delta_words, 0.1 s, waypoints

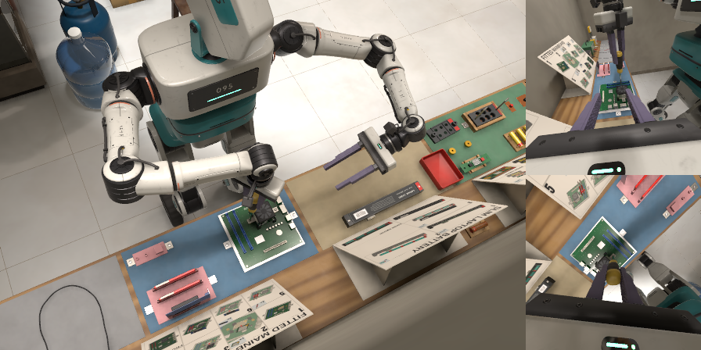R 78 1133 445, 0 100 0, -88 0 47, 28. L 307 1110 520, -80 43 -41, -45 0 89, 58. Base. Camera 1335, 8 90 42, 100 -9 0

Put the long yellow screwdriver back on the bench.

R up 2 ccw 23 close 28 L right 0 tipaway 0 B500500500
